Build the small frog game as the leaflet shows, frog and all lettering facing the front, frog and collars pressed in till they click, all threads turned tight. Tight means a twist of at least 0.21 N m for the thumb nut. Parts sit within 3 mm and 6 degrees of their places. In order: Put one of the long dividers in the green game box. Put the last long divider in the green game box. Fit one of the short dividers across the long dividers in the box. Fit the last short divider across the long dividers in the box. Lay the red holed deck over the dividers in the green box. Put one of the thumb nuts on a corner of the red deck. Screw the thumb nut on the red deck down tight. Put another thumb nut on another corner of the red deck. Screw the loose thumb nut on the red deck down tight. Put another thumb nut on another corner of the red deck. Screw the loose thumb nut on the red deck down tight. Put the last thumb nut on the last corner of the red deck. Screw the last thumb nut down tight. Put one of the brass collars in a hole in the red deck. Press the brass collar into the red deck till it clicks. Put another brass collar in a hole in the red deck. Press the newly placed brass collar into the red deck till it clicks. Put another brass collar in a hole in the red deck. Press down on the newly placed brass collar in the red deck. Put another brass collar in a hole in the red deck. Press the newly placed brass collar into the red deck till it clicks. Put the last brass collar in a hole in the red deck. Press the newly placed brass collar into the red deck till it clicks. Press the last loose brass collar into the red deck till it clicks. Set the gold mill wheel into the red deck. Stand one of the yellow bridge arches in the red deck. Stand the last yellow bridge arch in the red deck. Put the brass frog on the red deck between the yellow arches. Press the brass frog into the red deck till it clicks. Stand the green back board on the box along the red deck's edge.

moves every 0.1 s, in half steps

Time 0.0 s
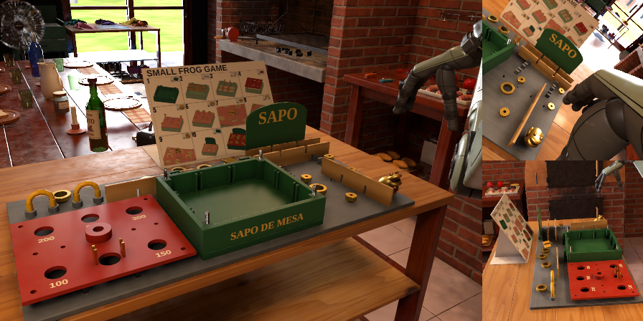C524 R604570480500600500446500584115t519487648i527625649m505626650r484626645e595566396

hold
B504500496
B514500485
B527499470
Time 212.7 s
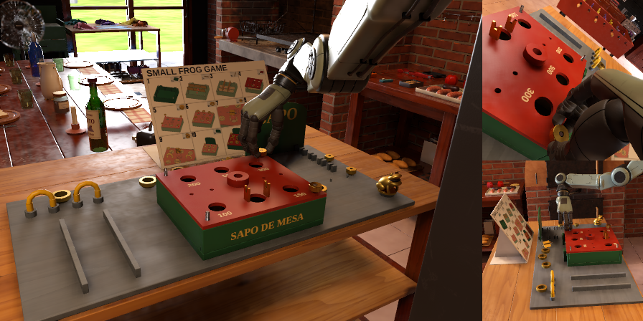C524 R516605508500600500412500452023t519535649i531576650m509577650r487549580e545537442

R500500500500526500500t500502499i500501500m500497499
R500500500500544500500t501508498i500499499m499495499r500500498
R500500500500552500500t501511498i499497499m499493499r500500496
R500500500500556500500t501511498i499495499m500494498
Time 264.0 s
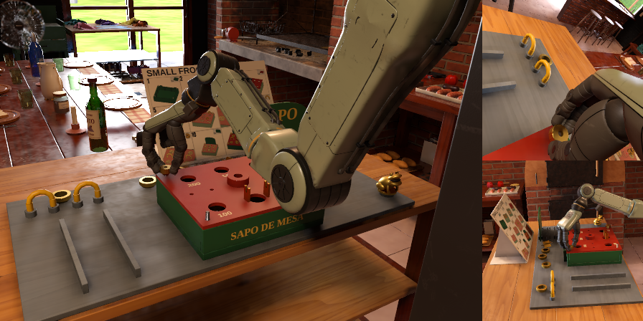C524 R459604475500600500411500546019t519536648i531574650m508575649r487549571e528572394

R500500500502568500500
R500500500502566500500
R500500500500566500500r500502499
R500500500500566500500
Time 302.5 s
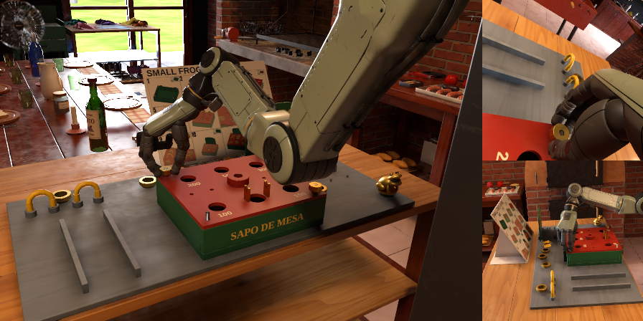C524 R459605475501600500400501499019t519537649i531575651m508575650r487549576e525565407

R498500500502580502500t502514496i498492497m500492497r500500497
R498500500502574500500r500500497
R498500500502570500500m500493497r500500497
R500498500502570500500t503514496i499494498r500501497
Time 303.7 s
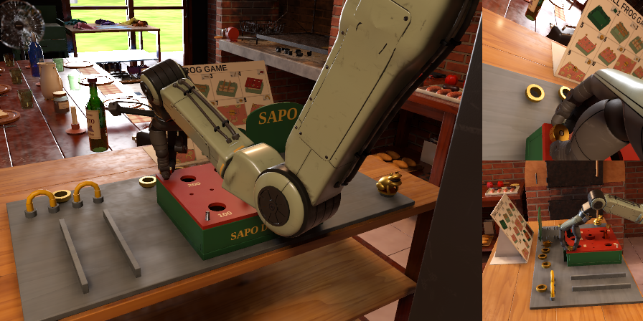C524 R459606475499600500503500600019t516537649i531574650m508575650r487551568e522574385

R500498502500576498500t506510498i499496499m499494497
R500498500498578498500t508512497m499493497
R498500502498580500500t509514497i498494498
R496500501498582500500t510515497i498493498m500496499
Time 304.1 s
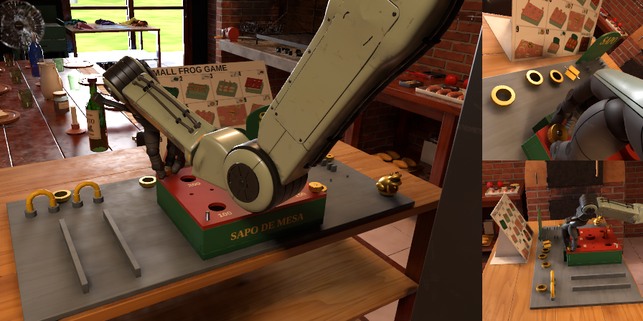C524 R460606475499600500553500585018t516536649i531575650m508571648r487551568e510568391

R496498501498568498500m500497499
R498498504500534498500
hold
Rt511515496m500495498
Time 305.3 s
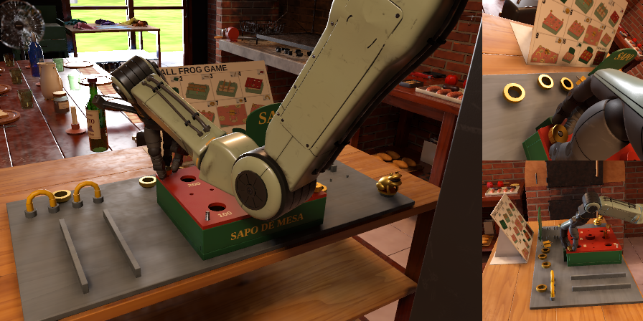C524 R459605475501600500528500596023t515534649i531577650m507575649r487551568e514570389

R500502500500424502500t502495500m501507500r500498505
R500502500500426502500t504496499r500497508
R502502500500430502500t503500500m500502501r500497508
R502502498500432502500t502501500r500499506
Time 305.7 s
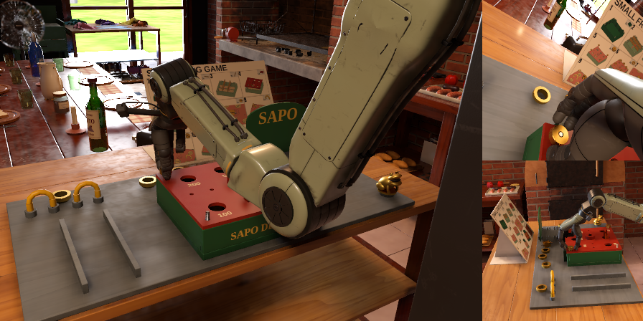C524 R459605475501600500474500596032t518530649i531581650m508582650r487548576e524574385

R502500498500448502500m500499500r500500504
R500500500500476502500t501501500
R500502500500494500500
Rr500500501
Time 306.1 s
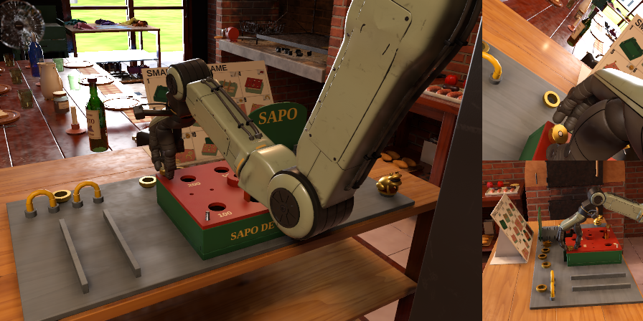C524 R459605475500600501457500590031t519531649i531581650m508581650r487548579e527575385

hold
Rt500504500i500495500m500497500
R498502498500502500500t500506500i500494500m500495500
R496502498500504500500i500494500
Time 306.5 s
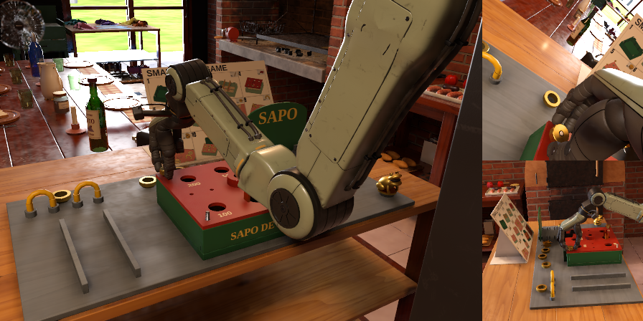C524 R459605475500600501458500591023t519535649i531576650m508577650r487548580e527575385

R498502500500504500500t500500499i500494500m500495500
R500502500500504500500t501505499i500497499m500498499
R500502500500504500500t502516495i499493497m500494497r500501497
R500500500498504500500t503527492i498489496m499490495r500500496
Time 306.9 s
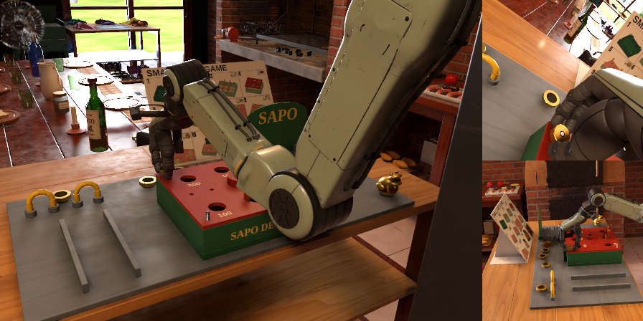C524 R459606475500600500461500592020t519536648i531574650m508576649r487549578e526575385

R500500500500504500500t504529490i498488496m499488495
R500500500500514500500r500500497
R500500502500532500500r500500497
R500500502500542500500t503523492i497489496r500500497
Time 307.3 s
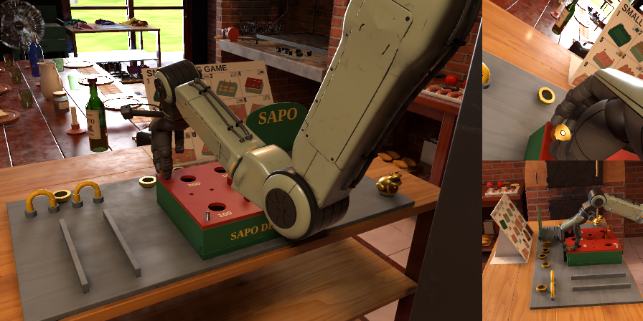C524 R459606475500600500477500597017t517538648i532573650m507576649r487548574e525575385

R500498502500544500500t504519494i498492497m500491496r500501497
R502498502500542500500t506522493i497490497m500489496r500501497
R502498500500538500500t508525492i498489497m500487495r500501497
R502498500500536498500t509526491i497489496r500501497
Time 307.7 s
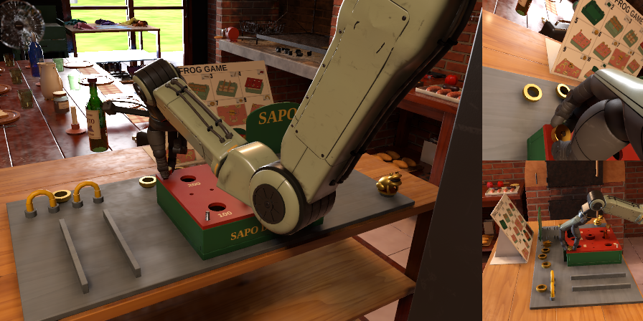C524 R458606475499600500507500600017t514538648i531572650m508576650r487550570e520573386

R502500500500534498500t510526491m499486494
R502500500500532500500t511526491r500501498
R504498501500530500500t512526491r500502499
R504498501500528498500
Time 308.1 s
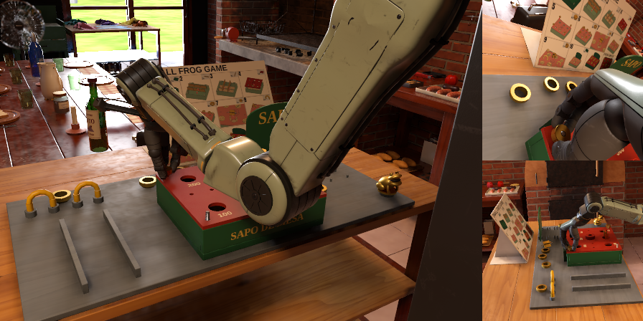C524 R458606475500600501530499595017t514538648i531572649m508576650r487552568e516571388

R504500501498528500500
R504500499498528500500t514526491
R504500499500526500500
R502498500500520500500
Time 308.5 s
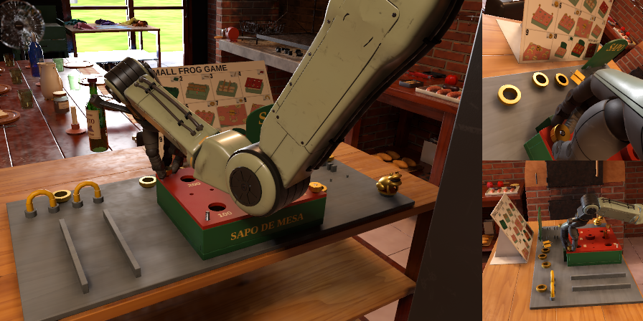C524 R459606475499600501546500589017t513538648i531573649m508575649r487552568e512569390

hold
Rt516527491i497487496
hold
hold
R502500500500500500500t509514497i498494498m500493498
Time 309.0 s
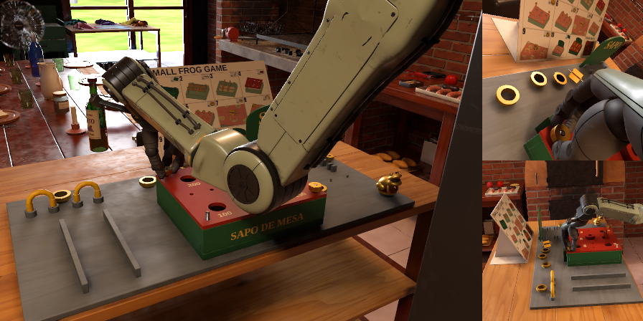C524 R458606475500600501549500587017t513538648i531573650m508576649r487552568e511568391

R502500500498498500500t499500500i500500499m500499500
R502500498498498500500t500499500i500501500m500501500
R502500498500492500500i500501500
R500500498500464500500t501500500m500501500
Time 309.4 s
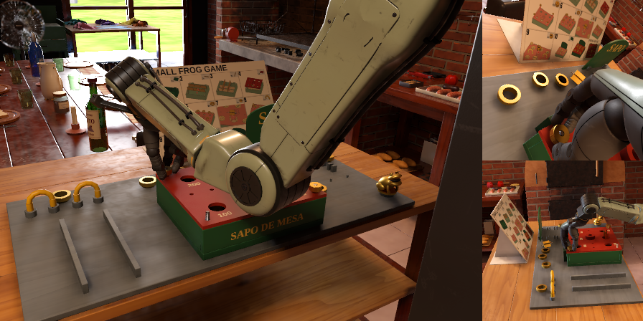C524 R459606475500600500545500589021t512536648i532575650m508577650r487552568e512569390

R500500500500436500500t501500500i500501500m500501500
R500500500500426500500t501496500i499504500m500505500
R500500500500426500500t500496499i499505499
R500500500500428502500i500502500m500502500
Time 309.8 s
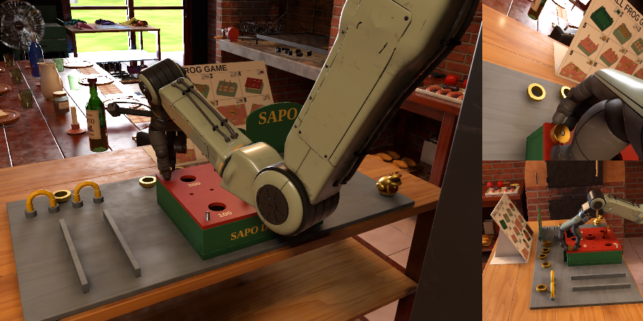C524 R459606475501600500488500599029t513532648i531579649m508581650r487552568e521574386

R500500500500432502500t503498500i500502500m500499500r500498505
R500498502502446502500t504499501r500497508
R500498502502474502500t504500501r500497508
Rt503501501r500499506
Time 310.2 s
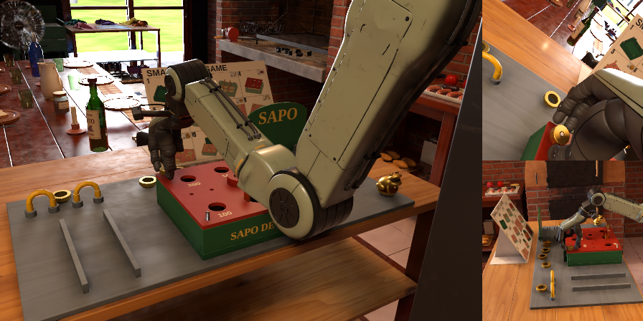C524 R459606475500600501458500591030t517531648i531580650m508580650r487549575e526575385

Rm500501500
R500500500500500500500r500500502
Rt501500500
Rr500500501
hold
Rt501502500m500499500r500500501
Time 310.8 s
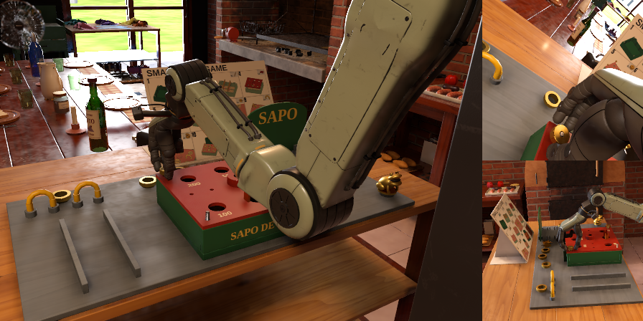C524 R459606475500600500457500590030t519532649i531580650m508581650r487549579e526575385

Rt500505500i500496500m500496500
R500500500500502500500
R500500500500504500500t500505500i500496500m500496500
R500500500500504500500t500499500i500496500m500496500
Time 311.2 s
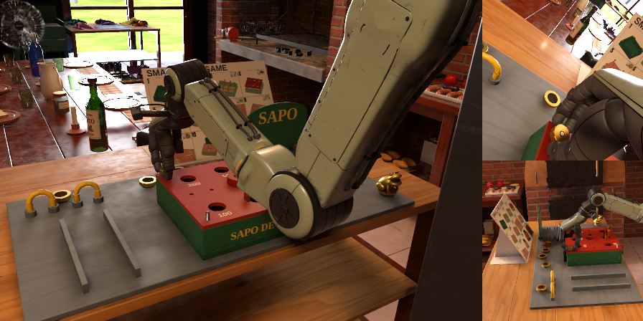C524 R459606475500600500459500591022t519535649i531576650m508577650r487549580e526575385

R500500500500504500500i500496500m500496500
R500500500500504500500i500496500m501500500
R500500500500504500500t501512497i499497499m500496498r500500499
R500500498500506500500t502524493i498492497m500491496r500500496
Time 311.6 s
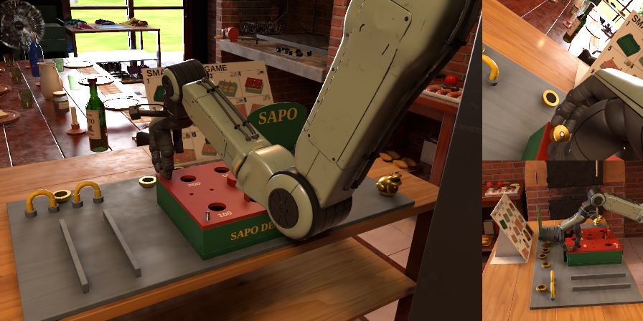C524 R459606475500600500462500593020t519535649i531573650m508575650r487549579e526575385

R500500498500522500500t503527491i498490496m499489495
R500500500500538500500t503522494i498491497m499490496r500500496
R500500502500542500500m499489496r500500497
R502498502500542500500t506524493i498490497m499487495r500500497
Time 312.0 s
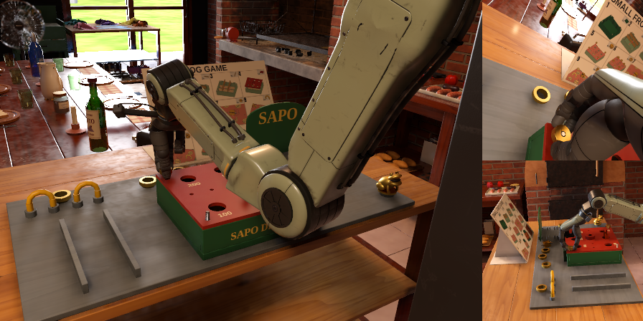C524 R458606475500600500488500599018t515537648i530572649m508576650r487549574e523574385

R502500500500540500500t508527491i498489496m499485494r500501497
R502500500500538500500t510530489i498488496m500483493r500501497
R504498502500536498500r500501497
R504498501500534498500r500501497
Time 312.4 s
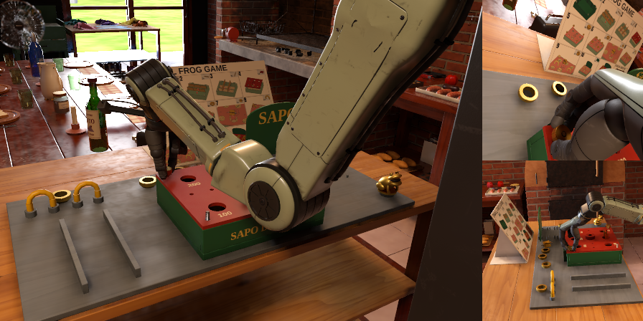C524 R458606475500600501516499599016t516538648i531570649m509577650r487550570e518572387

R506500501500530500500t509529489m499482492r500501497
R506500501498528500500
R506500499498530500500t512529489r500501499
R508500499498530498500
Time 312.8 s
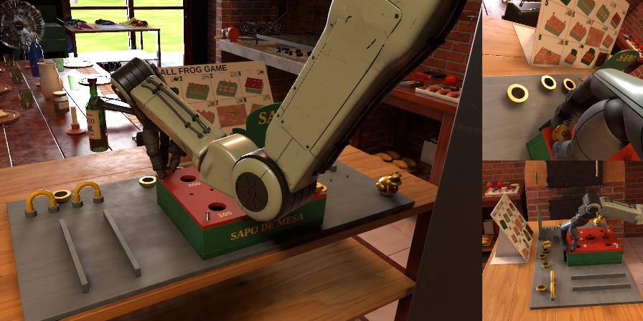C524 R458606475500600501537500593017t513538648i531571649m509577650r487551568e514570389

R506500499498526498500
R504500499500524500500t514529489
R504500499500516500500
Rt516530489m497481491
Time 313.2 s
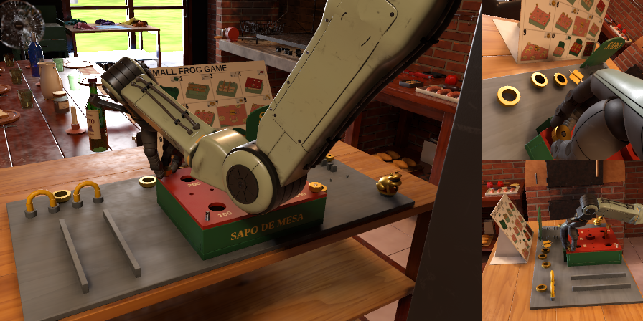C524 R458606475500600501549499587016t520538648i531570649m510577650r487552567e511568391

hold
Rt506529489
Rt505523492i498492497m499485494
Rt501509498i499497499m500494498
R506500497498498500500t500499500i500501500m501500500
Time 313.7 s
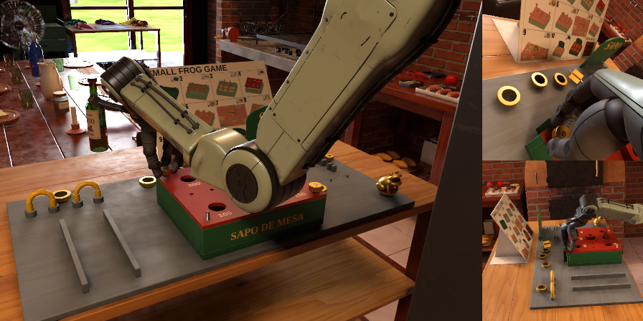C524 R458606475500600501549499587018t521538649i531571649m507577650r487552567e510568391

Rm501501500
R506500497498494500500t501500500
R504500499500466500500t500500499i499500500m500501500
R502502498500436500500t500498500i499501500m500503500
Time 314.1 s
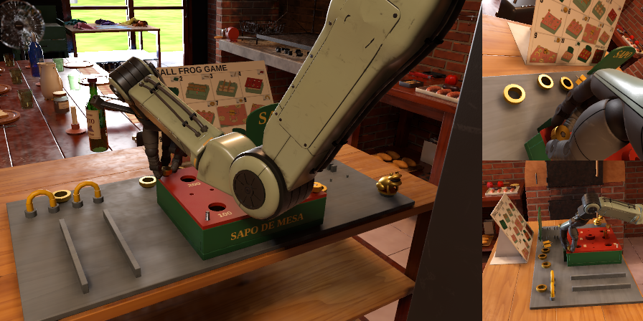C524 R458606475500600500532500595022t522535648i531573650m508579650r487552567e513570389

R504500497500424500500t499495500i500506500m500504500r500499503
R504500499500424500500t498495500i500508500r500499506
R500500500500426500500t498497500i500507500m500501500r500499506
R498500500500430502500t498500500i500503500m500499499r500499507
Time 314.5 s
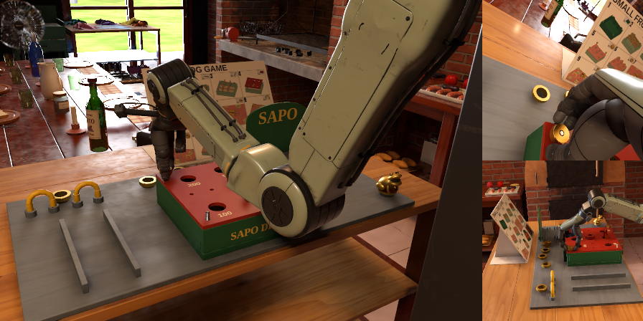C524 R459606475501600500476500597032t520531649i531582650m508582650r487550574e523574385

R498500500500442502500t499501500r500499506
R500498500502468502500i500501500r500498505
Rt500506499i500498500m500497500r500499501
Rt501511498i499496500m500495499r500500497
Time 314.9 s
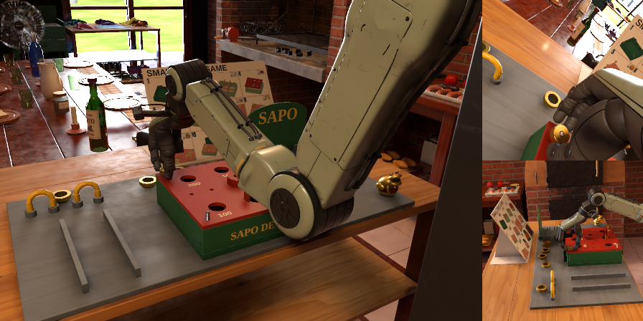C524 R459605475500600501457499590030t520533648i531582650m508581649r487548579e527575385

Rt500499500i500499500m500500501r500500501
Ri500500501m500500501r500500502
R500500502500502500500i501497501m500497501
R502500502500504500500i500495500m500494500
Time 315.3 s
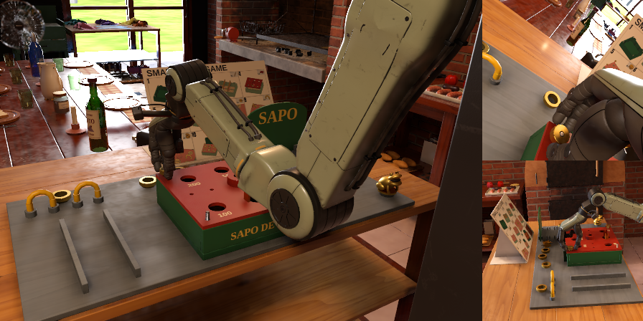C524 R459606475500600501458499591028t520532648i531579651m508578650r487548580e527575385

R500500500500504500500i500493499m500494499
R500500498500504500500i500493499m500494499
Ri500495500m500499500
R500500498498504500500t500506499i499498499m500496498r500500499
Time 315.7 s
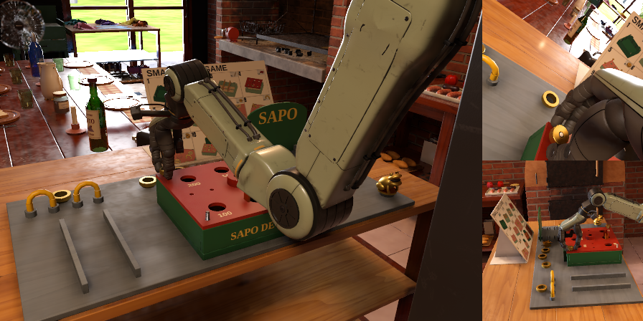C524 R459605475500600501461499592023t519532648i531573650m508574651r487549580e526575385

Rt502518496i498493497m499491496r500500497
R500500498500508500500t503528491i498487495m499486493r500500496
R500500498500526500500t503528490i498486495m499485493r500500496
R500500498500540500500t503529490i498485495m499483493r500500497
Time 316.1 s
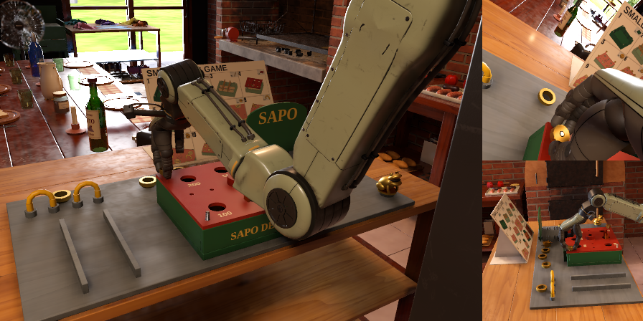C524 R459606475499600500474500597018t517536648i531572649m508574650r487549575e525575385

R500498500500542498500r500500497
R502498500500542498500t507528490m499482492r500500497
R502500498500540500500t509528490r500501497
R502498498500536500500t510528490r500501497
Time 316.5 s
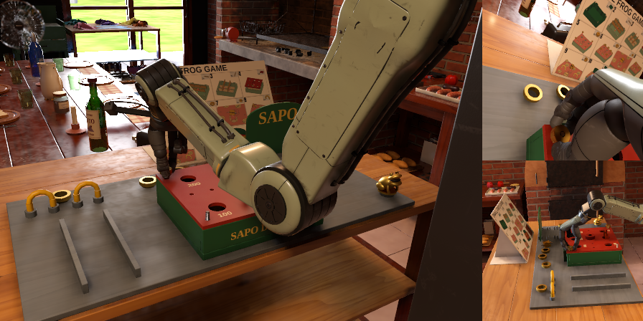C524 R459606475499600500504500600016t514537647i532570649m507574650r487549571e521573386

R502498500500534500500
R502500500500534498500t512528490i496487495r500501497
R504500499498532498500
R506498499498530500500i496489496m500480491r500501498
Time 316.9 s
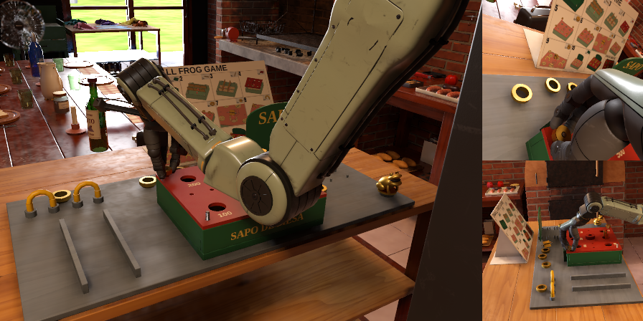C524 R458606475500600501525499597016t516537647i532568649m507575651r487550568e516571388

R506498499500528500500
R506500497500528500500
R506500497498526500500
R504500497498522498500t513528490r500501500
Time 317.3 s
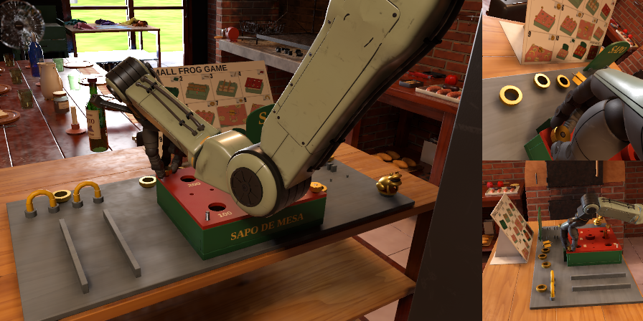C524 R458605475499600501545499589017t515536647i531570650m508575651r487551567e512569390

R504500497498514498500
hold
hold
Rt504526491
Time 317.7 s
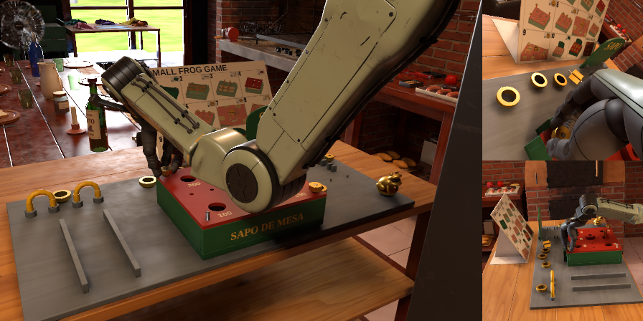C524 R458605476500600501549499587016t523537648i530569649m508575651r487552567e510568391

R507498495t502513496i499495498m499490496
Rt500499500i500499500m500499500
R507496495i500501500m500501500
hold
R504496497t500500499i499500499m500500499
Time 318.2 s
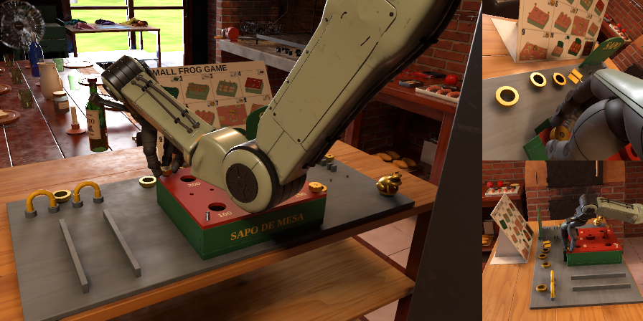C524 R459605475500600501549499587021t523535648i531572650m508577651r487552567e510568391

Rt500499499i499500499m500501499
Rt499495500i499504499m500505499r500499501
Rt498491501i499511500m500508500r500498506
Rt498493501i499512500m500506500
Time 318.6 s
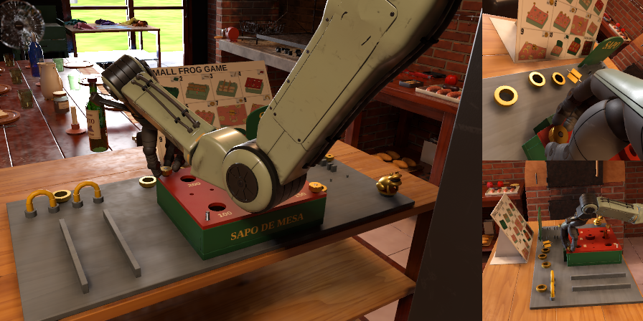C524 R459605475500600500549500587031t522530648i530578649m508582650r487551569e510568391

Rt498498501i500507501m500502500r500499507
Ri500501500r500499506
Ri501498500r500499505
Rr500499503
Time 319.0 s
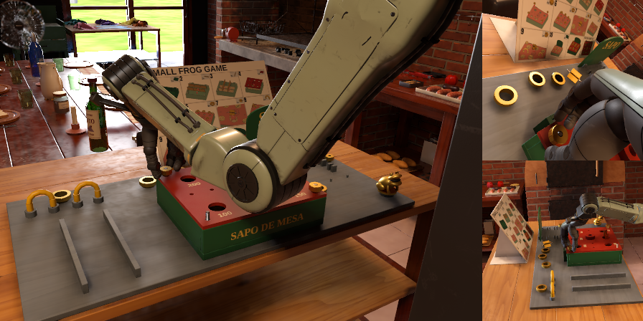C524 R459605475500600500549500587037t520528649i530584650m508584650r487549578e510568391

hold
Rr500500501
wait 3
R500498500
hold
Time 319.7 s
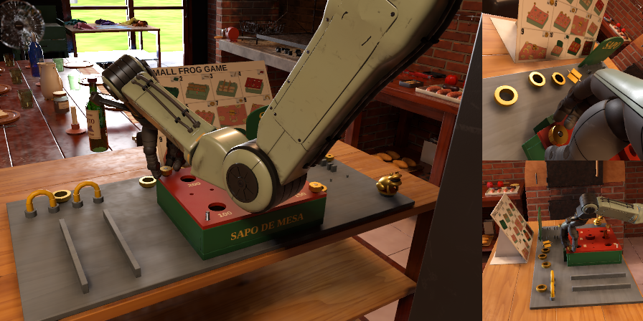C524 R459605475500600500549500587037t520528649i531584650m508584650r487548580e510568391

hold
hold
R502478500t499499500i500502500m500501499
R502452500
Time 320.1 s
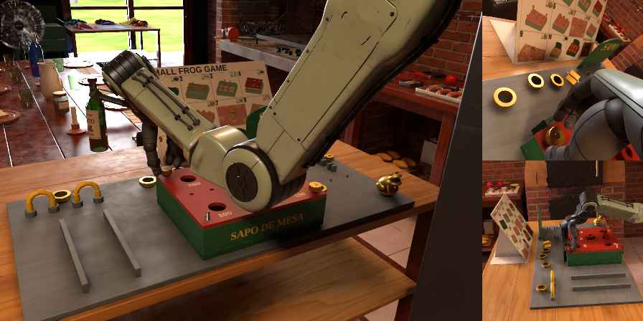C524 R459601475500600500549500587038t520528649i531585650m508585650r487548580e510568391

R500426500m500501500
R500412500
R500414500
R500424500
